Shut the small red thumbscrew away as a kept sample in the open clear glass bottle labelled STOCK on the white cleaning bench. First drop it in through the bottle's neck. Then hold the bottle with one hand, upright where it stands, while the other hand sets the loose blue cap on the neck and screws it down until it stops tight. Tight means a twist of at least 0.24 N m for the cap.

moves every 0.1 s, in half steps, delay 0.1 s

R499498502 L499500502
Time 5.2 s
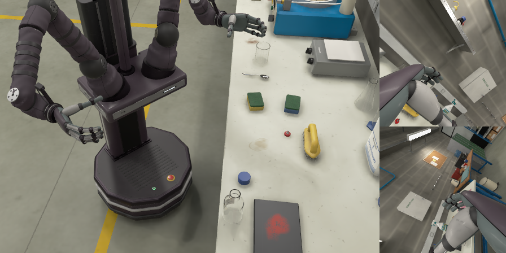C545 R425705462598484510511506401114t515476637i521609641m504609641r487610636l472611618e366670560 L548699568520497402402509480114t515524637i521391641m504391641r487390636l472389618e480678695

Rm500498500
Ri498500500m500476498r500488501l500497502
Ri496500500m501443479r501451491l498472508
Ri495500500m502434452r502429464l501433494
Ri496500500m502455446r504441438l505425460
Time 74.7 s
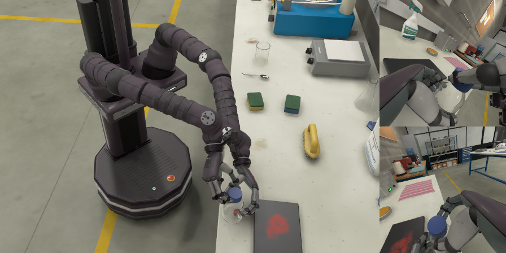C545 R530772436557571458441500420044t512511639i524570641m507569641r491537558l477536552e432717517 L532791435447542426419500558067t515500640i522418642m504417641r488418637l472423621e515736573

Rt502482500r500496508l501497507 Lt500519499i500479499m500480500r500481500l500473499
Rt501490500r500497508l500497507 Lt500512499r500484499
Rt501499500i500502500r500498506 Lt500504499
Rl500499503
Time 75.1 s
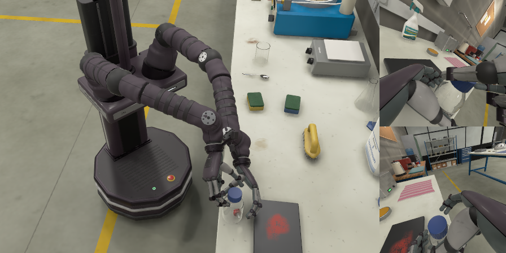C545 R530772436556571458440500420082t514492639i524590640m507589640r491533566l478532559e433717517 L532791435448542426418500558109t515520639i522396641m504397641r488398637l472393620e515736573

Rr500500502
hold
Rr500500501
hold
R495492507 L503496510
R486478512 L512494521
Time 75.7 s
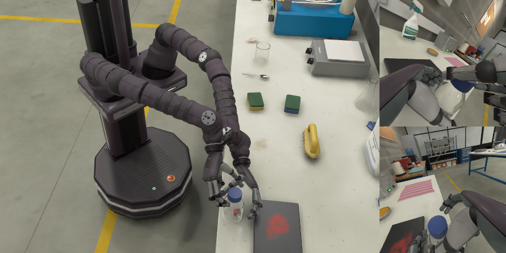C545 R530772436556571458440500420080t515495639i524589640m507589640r491532570l478531562e433717517 L532791435448542426418500558110t515521639i522395640m504395641r488395636l472393620e515735573

R475462521 L524488539
R461444534 L536478557
R451434549 L545460571
R440424560 L551438577
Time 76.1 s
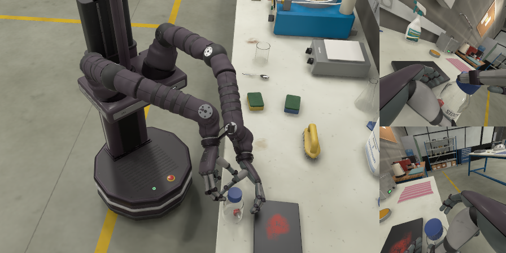C545 R526766439556571458440500420080t515495639i524589641m507589640r491532570l478531562e429712517 L536789441448542426418500557110t515521639i522395640m504395641r488395636l472393620e520732578

R434422566 L547422572
R434428566 L539412559
R440436560 L528416544
R448450549 L518424530
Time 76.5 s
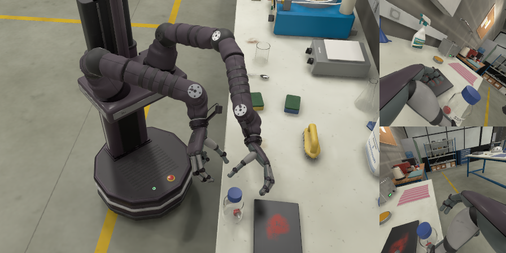C545 R516754449557571457440500420080t515495639i524589641m507589640r491532570l478531562e417698521 L544777452448542426418500557111t515521639i522395640m504395641r488395636l472393620e528721589

R461460538 L512438521
R472470529 L505452513
R481480521 L503468510
R489488512 L499480504
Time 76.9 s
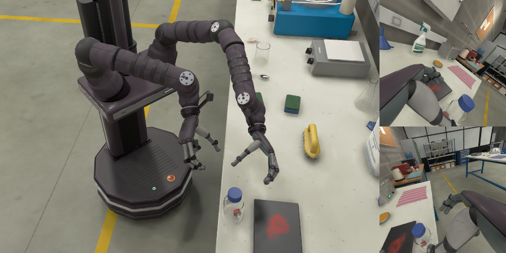C545 R510748455557571458440500420080t515495639i524589641m507589640r491532570l478531562e409691525 L546767455448542426418500558111t515521639i522395640m504395641r488395636l472393620e527714593

R494494505
hold
L500498503
hold
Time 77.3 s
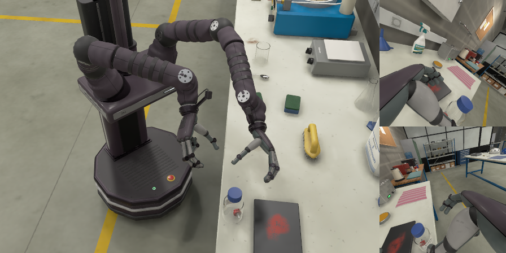C545 R509747456556571458440500420080t515495639i524589641m507589640r491532570l478531562e408689526 L546766456448542426418500558111t515521639i522395640m504395641r488395636l472393620e526712593

hold
hold
L499498502
R497498500 L497498500
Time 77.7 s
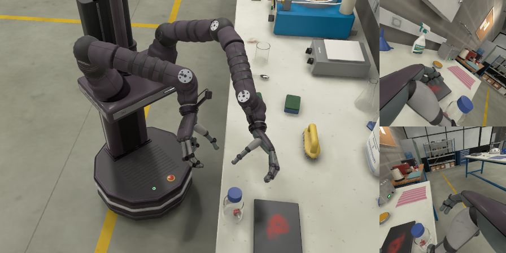C545 R509747456556571458440500420080t515495639i524589641m507589640r491532570l478531562e408689526 L546766456448542426418500558111t515521639i522395640m504395641r488395636l472393620e527712594

hold
hold
hold
hold
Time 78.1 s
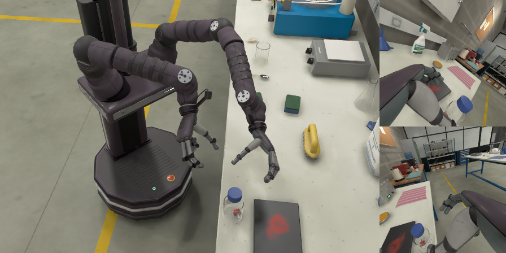C545 R509747456556571458440500420080t515495639i524589641m507589640r491532570l478531562e408689525 L546766455448542426418500558111t515521639i522395640m504395641r488395636l472393620e526712593

hold
hold
hold
hold
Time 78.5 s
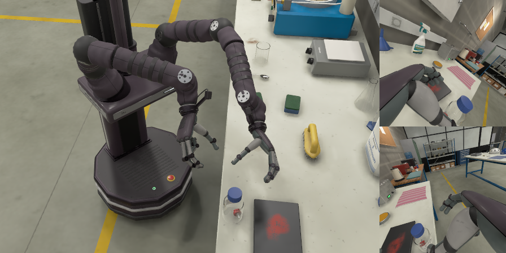C545 R509747456556571458440500420080t515495639i524589641m507589640r491532570l478531562e408689525 L546766455448542426418500558111t515521639i522395640m504395641r488395636l472393620e526712593

hold
hold
hold
hold
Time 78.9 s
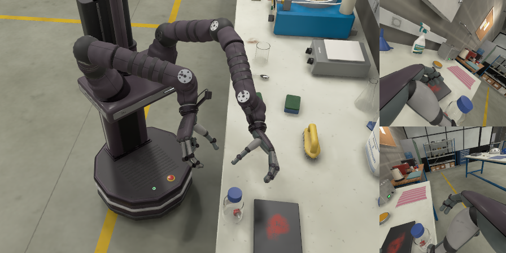C545 R509747456556571458440500420080t515495639i524589641m507589640r491532570l478531562e408689525 L546766455448542426418500558111t515521639i522395640m504395641r488395636l472393620e526712593

hold
hold
R499498502
hold
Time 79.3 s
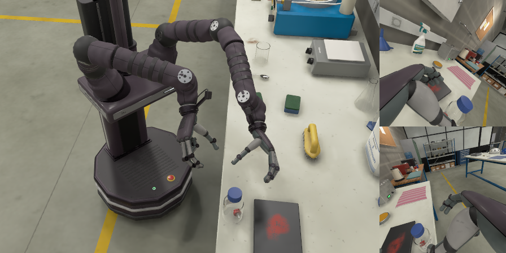C545 R509747456556571458440500420080t515495639i524589641m507589640r491532570l478531562e408689525 L546766455448542426418500558111t515521639i522395640m504395641r488395636l472393620e526712593

done
